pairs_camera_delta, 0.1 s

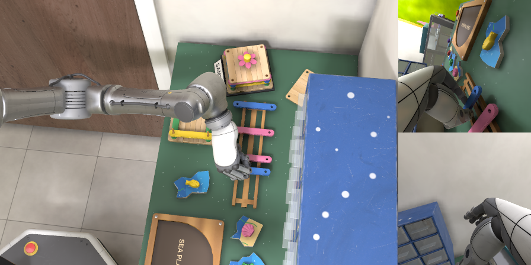R 8 311 906, 62 -23 75, 74 48 -47, 104, tips 9 -10 133, 25 112 135, 7 113 135, -11 113 131. L 115 90 1405, 62 40 68, 14 -90 41, 2, tips 16 -38 134, 17 -66 135, 7 -47 75, -11 -43 67. Base. Camera 1348, -7 -42 -90

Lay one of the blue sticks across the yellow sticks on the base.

R: position x=+0 y=+0 z=+0 rotation rx=+0.0 ry=+0.0 rz=+0.0 | L: position x=-3 y=-13 z=-22 rotation rx=-0.3 ry=-1.5 rz=-3.0 grip=-2 thumb thumb_x=+0 thumb_y=-8 thumb_z=-2 index index_x=+1 index_y=+8 index_z=-2 middle middle_x=+0 middle_y=+0 middle_z=-2 ring ring_x=+0 ring_y=+0 ring_z=-2 | base forward=+0 left=+0 turn_left=+0.0
